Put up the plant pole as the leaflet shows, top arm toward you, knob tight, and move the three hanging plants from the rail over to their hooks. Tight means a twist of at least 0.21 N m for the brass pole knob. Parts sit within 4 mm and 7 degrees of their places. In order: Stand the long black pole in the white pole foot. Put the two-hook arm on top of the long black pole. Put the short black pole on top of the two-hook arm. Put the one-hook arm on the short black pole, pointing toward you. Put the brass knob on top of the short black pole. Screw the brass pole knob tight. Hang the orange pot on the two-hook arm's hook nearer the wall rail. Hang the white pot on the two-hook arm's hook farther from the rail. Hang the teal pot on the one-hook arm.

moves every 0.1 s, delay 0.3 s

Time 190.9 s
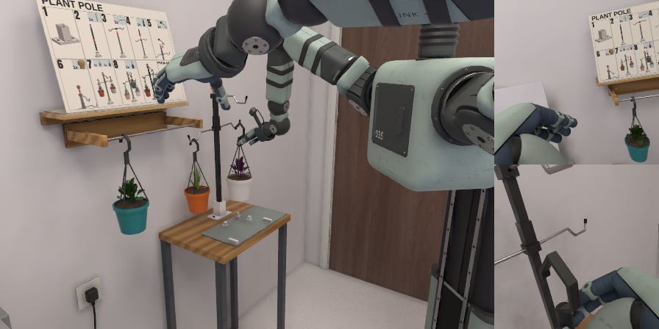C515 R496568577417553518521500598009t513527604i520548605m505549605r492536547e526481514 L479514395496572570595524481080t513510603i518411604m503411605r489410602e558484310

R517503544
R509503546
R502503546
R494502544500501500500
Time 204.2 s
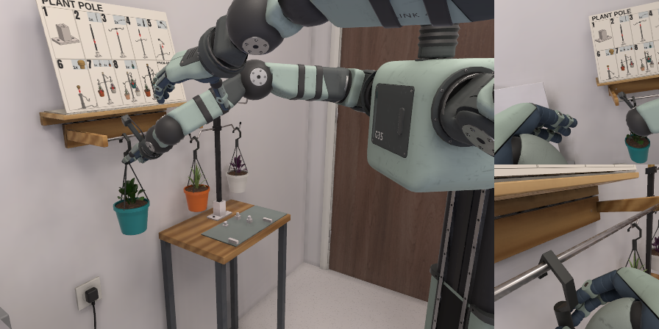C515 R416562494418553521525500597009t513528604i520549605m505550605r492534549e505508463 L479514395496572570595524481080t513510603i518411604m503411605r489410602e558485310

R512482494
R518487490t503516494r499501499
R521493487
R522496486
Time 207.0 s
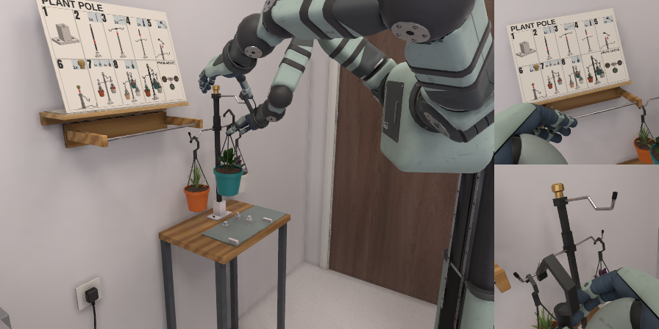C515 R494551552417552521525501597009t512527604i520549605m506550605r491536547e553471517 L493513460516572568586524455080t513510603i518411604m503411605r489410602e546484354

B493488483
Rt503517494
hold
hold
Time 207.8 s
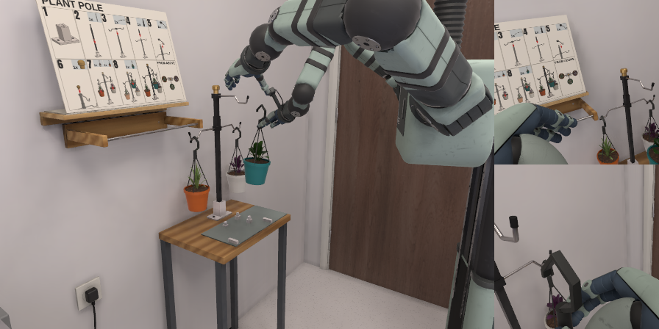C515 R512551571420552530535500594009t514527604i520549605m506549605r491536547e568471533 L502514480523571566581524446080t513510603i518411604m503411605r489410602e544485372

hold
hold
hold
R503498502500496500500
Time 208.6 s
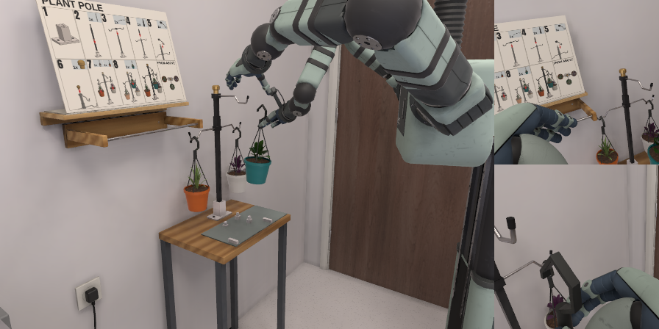C515 R513551573419553525530500595009t513527604i520549605m506549605r491536547e570470535 L502514480523571566581524446080t513510603i518411604m503411605r489410602e544485372

R505494511500482500500
R505494512499481500500
R506494513499480501500
R506493512500480501500
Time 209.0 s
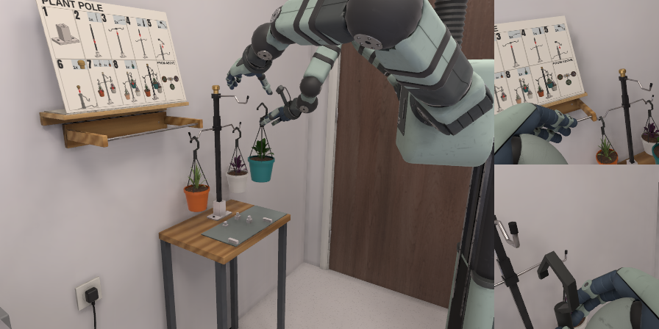C515 R514549577416553508509500600009t513527604i520549605m506550605r491536547e580466547 L502514480523571566581524446080t513510603i518411604m503411605r489410602e544485372

R505492512500480501500t504517494m499493497
R503492511500479500500
R503492510500478500500
R503492510500479501500
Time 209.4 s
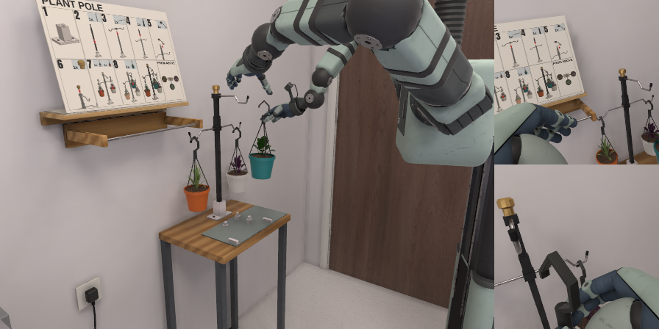C515 R516547582416553485482500598009t513527604i520549605m506550605r491536547e601466566 L503513481523572566581524446080t513510603i518411604m503411605r489410602e544485372

R503492510500479501500
R503493510500479501500
R503493510500480500500
R501494511500480500500
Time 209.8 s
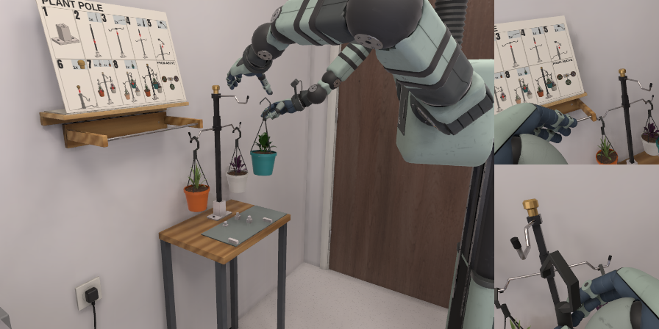C515 R517545586424553461455500589009t514528604i520549605m506549605r491536547e614472575 L502514481523572566581524446080t513510603i518411604m503411605r489410602e544485372

R499494511500480501500
R494495511500480501500
R489495510500480501500
R483496510500481500500
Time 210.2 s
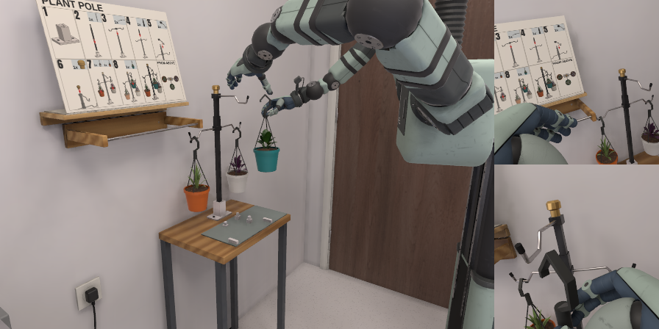C515 R517543590438553441431500572009t514528604i520549605m506549605r491536547e616478580 L503514481523572566581524446080t513510603i518411604m503411605r489410602e544485372

R478497510500482501500
R475497509500484501500
R477498508499486501500
R480497506499489501500
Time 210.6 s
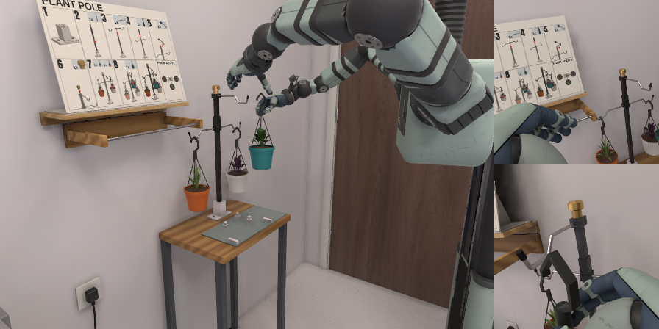C515 R511542594457552427414499550009t514528604i520549605m506549605r491536547e607489584 L503514481523572566581524446080t513510603i518411604m503411605r489410602e544484372

R486498505500492501500t502517494i498493498
R493497502
hold
R502496498
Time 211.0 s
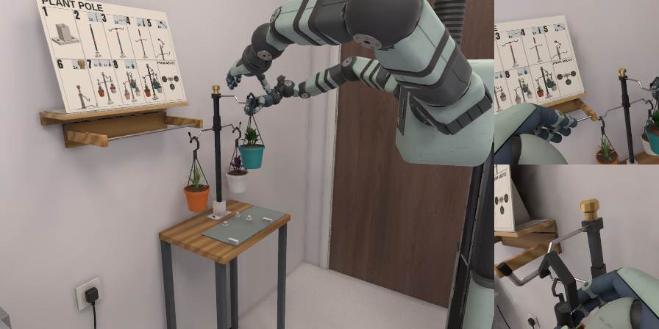C515 R502542597470552420406499535009t514528604i520549605m506549605r491536547e595507585 L502514481523572566581524446080t513510603i518411604m503411605r489410602e544484372

R502497498500500500500
hold
hold
hold
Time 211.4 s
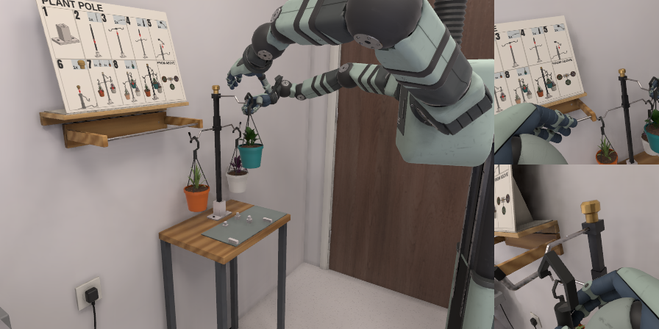C515 R502542598470551420406498534009t513528604i519550605m506550605r491536547e594509585 L503513481523572566581524446080t513510603i518411604m503411605r489410602e544485372

hold
R502498496
R502497495
hold
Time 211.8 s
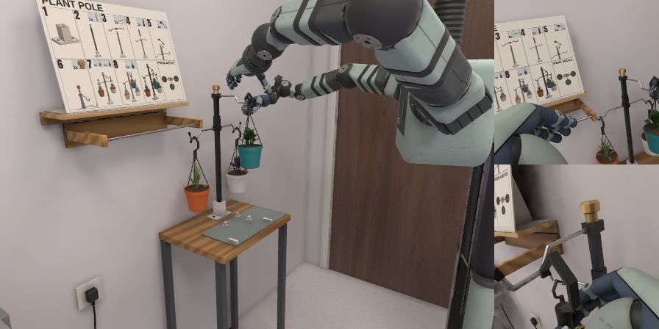C515 R502542598470551420406499534009t513528604i519549605m506550605r491536547e594510584 L502514481523572566581524446080t513510603i518411604m503411605r489410602e544485372

hold
hold
R498498492
R495498486500499500500
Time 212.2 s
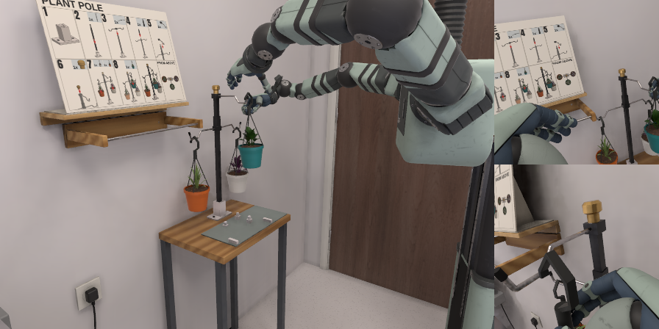C515 R502542597470551420406499534009t513528604i519550605m506550605r491536547e594509584 L503514481523572566581524446080t513510603i518411604m503411605r489410602e544485372

R493498482
R493500481
R493504483
R495510487
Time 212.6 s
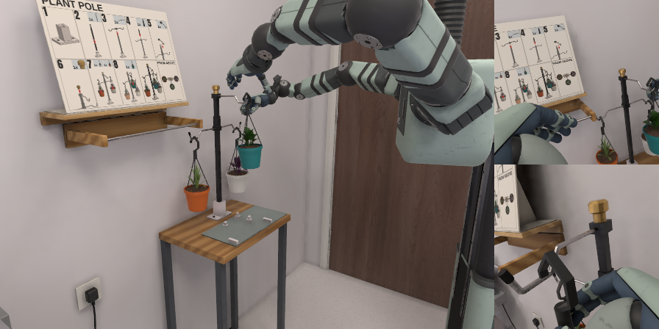C515 R499542593471551419406499533009t513528604i519550605m506550605r491536547e593507584 L503514481523572566581524446080t513510603i518411604m503411605r489410602e544485372

R497513492500499500500
R499513496500497500500
R501511499
R502508499500498500500
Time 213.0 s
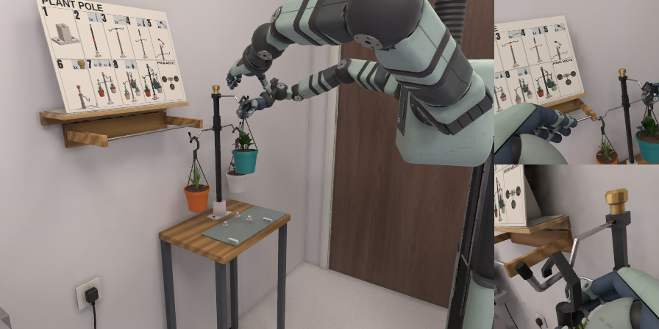C515 R496546588472551419405499532009t513528604i519550605m506550605r491536547e591506583 L502514481523572566581524446080t513510603i518411604m503411605r489410602e544485372

R502503498
Rt501517494
hold
hold
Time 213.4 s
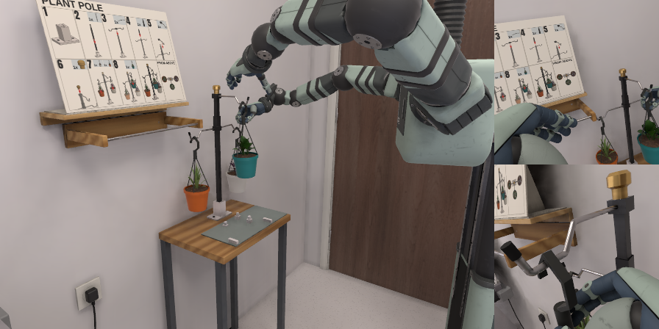C515 R496550589474551418404498529009t513528604i519549605m506550605r491536547e589512582 L503514481523572566581524446080t513510603i518411604m503411605r489410602e544484372

hold
hold
R502501498t501513496i499495498m499494498
R502502498t500504499i500498500m500498500
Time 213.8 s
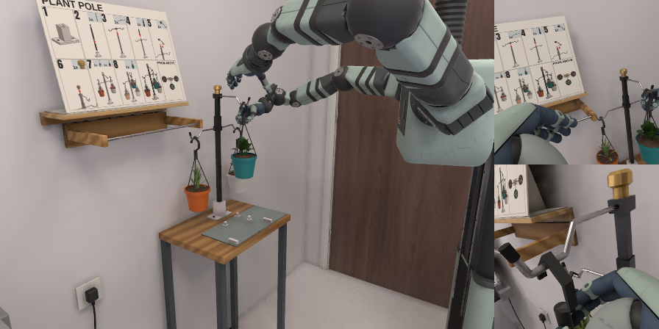C515 R496550588474551418404499529009t513528604i519549605m506550605r491536547e589512582 L503514481523572566581524446080t513510603i518411604m503411605r489410602e544485372

Rt500499500i500501500m500501500
hold
R501501499i500501500m500501500
Rt499500500i500501500m500501500
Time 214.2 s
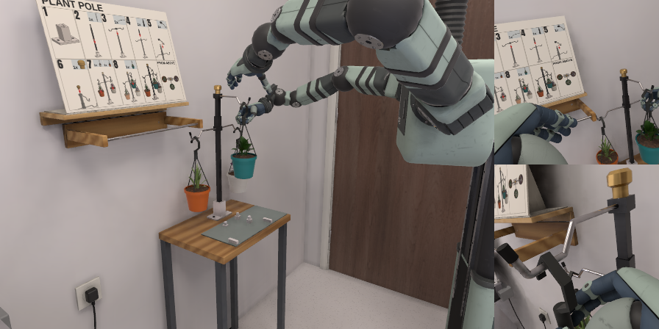C515 R496550588474551418404498529011t513526605i520550606m506550605r491536547e589512582 L503513481523572566581524446080t513510603i518411604m503411605r489410602e544485372

R502499500t500498500i500503500m500503500
R503497502t499493500i500507500m500508500r500499502
R505492509t500490500i500510500m500510500r500499504
R509487516t500489500i500512500m500511500r500499504
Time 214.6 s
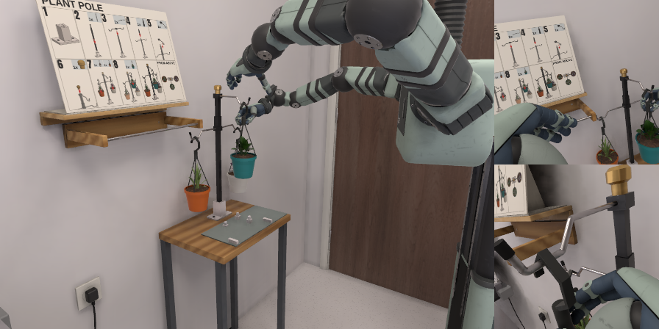C515 R496551589474551418404499529014t513525605i520552605m506552605r491536547e589512582 L502514481523572566581524446080t513510603i518411604m503411605r489410602e544485372

R518482521500503500500t500491500i500511500m500510500r500499505
R526479521500506500500r501499504
R530481512501508500500r501499504
R531488502501509500500
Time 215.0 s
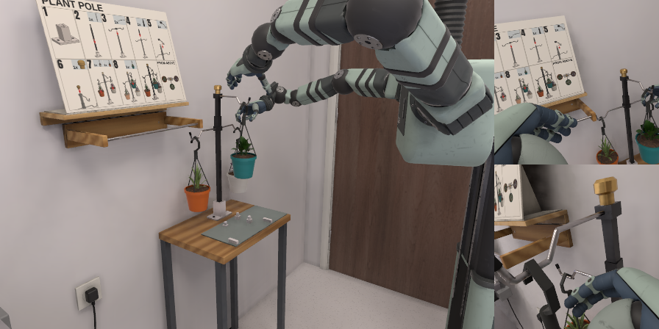C515 R500547595473551419405499531037t513514605i520564606m506564605r491535551e591513583 L502514481523572566581524446080t513510603i518411604m503411605r489410602e544485372

R530491497500510500500
R531492497500511500500
R535491497500512499500
R540490497501514499500
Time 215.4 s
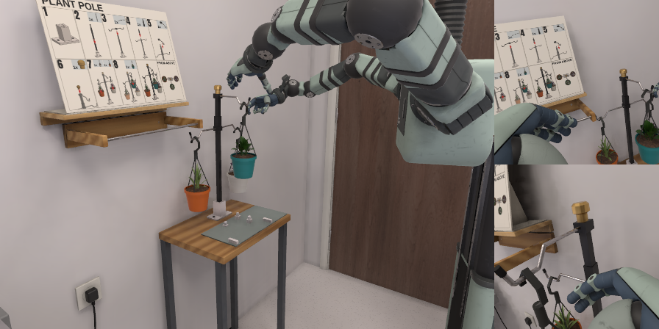C515 R511541599463552423410499543044t512511605i520568605m506568605r492534555e603496585 L503513481523572566581524446080t513510603i518411604m503411605r489410602e544485372

R538490497501512499500
R530492497500509499500
R516496498500505499500
hold
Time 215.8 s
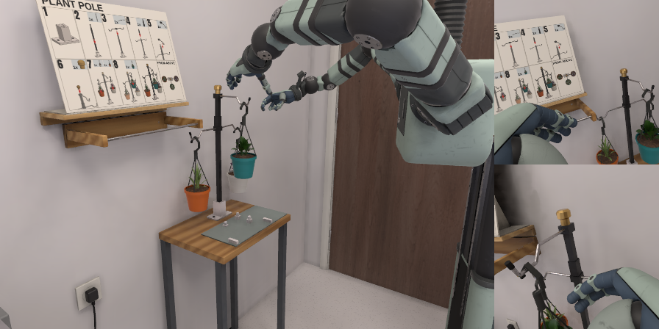C515 R525538598449552431419499559044t512511605i520568605m506568605r492534555e618480581 L503514481523572566581524446080t513510603i518411604m503411605r489410602e544485372

R500500499
hold
hold
hold
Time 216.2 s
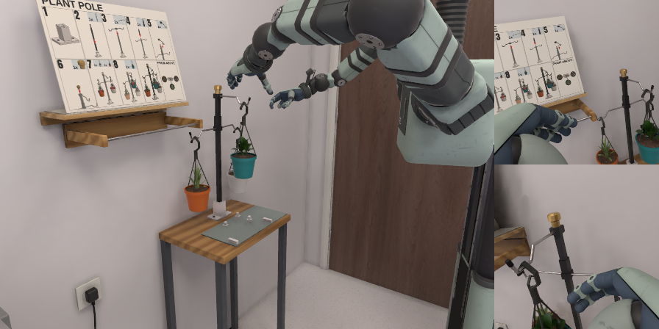C515 R529537598447553434422500562044t512511605i520568605m506568605r492534555e621477579 L502514481523572566581524446080t513510603i518411604m503411605r489410602e544485372

hold
hold
hold
hold
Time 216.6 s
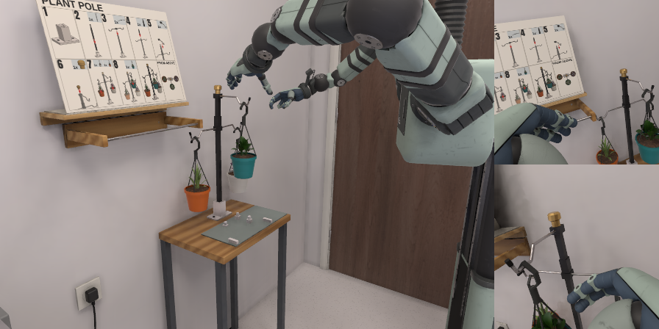C515 R529537598447553434422500562044t512511605i520568605m506568605r492534555e621477579 L503513481523572566581524446080t513510603i518411604m503411605r489410602e544485372

hold
hold
hold
hold
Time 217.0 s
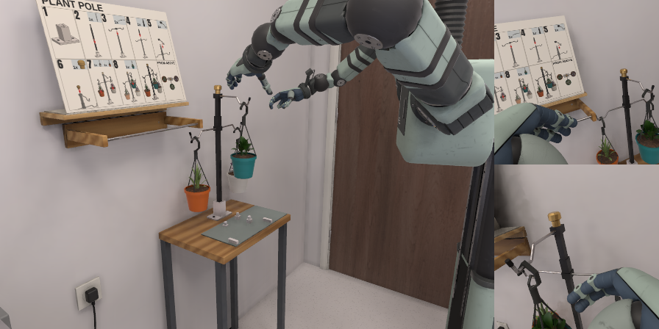C515 R529537598447553434422500562044t512511605i520568605m506568605r492534555e621477579 L502514481523572566581524446080t513510603i518411604m503411605r489410602e544485372

hold
hold
hold
hold
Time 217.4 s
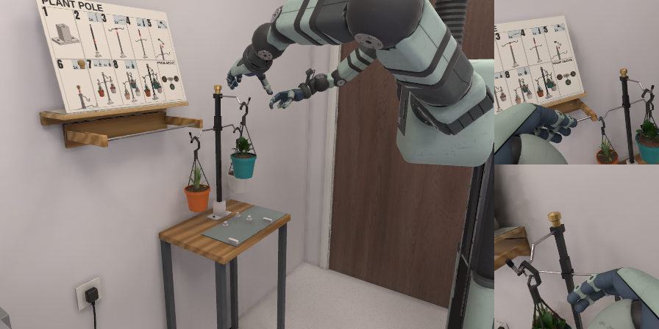C515 R529537598447553434422500562044t512511605i520568605m506568605r492534555e621477579 L503514481523572566581524446080t513510603i518411604m503411605r489410602e544485372

done
